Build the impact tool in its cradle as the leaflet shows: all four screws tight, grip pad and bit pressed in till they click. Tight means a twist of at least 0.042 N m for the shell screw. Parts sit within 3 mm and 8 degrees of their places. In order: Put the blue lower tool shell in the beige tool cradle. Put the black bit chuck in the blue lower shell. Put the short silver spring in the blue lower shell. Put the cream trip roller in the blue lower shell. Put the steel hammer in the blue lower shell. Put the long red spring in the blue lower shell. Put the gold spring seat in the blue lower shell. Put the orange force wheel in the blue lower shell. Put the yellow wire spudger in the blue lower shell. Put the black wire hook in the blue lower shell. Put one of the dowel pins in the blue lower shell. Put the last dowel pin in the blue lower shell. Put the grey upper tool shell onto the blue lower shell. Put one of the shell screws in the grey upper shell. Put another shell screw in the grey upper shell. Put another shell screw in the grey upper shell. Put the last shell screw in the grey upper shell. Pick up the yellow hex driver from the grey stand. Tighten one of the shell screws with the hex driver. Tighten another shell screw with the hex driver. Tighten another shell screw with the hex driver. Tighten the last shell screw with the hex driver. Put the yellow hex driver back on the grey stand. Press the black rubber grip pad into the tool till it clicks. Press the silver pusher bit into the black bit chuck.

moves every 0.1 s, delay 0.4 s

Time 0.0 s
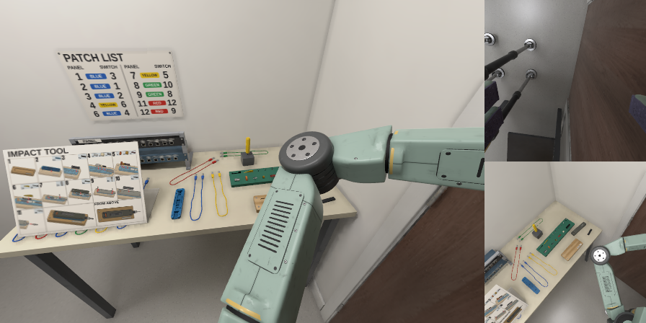C535 R601579268500600500596500529120e534550320

hold
B502502496
B508507487
B517513474
B526519461
B533525449
B539529439
B545532432
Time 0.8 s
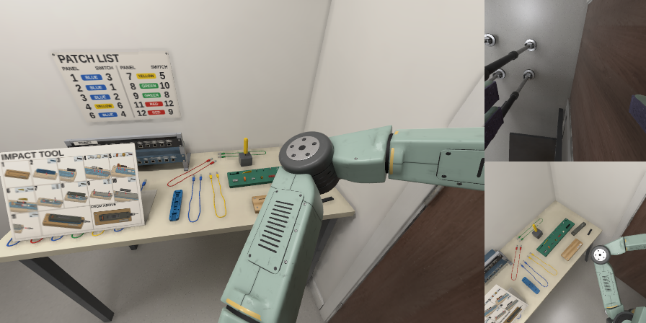C535 R601579268500600500596500529120e533551319

B549534427
B549535426
B548534427
B547533428
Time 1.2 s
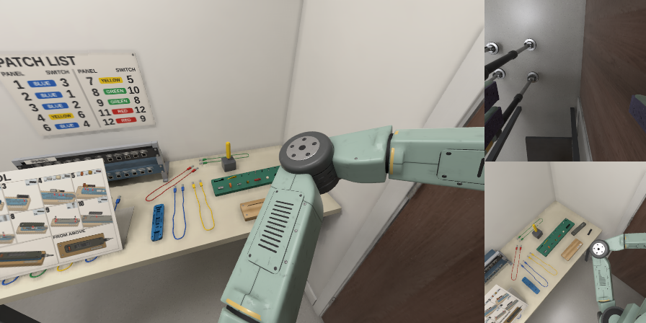C534 R601579268500600500596500529120e533551319

B543531433
B537527442
B531522452
B524518463
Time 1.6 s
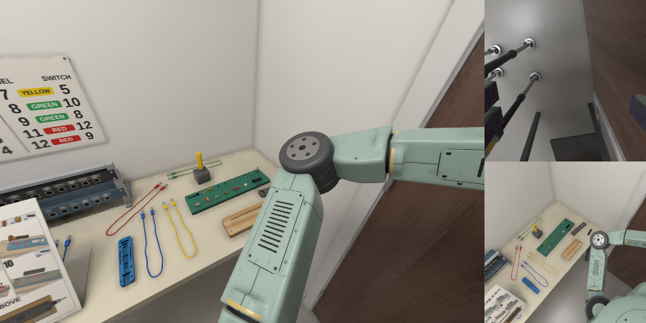C535 R601579268500600500596500529120e533551319

B515512476
B506505489
hold
hold
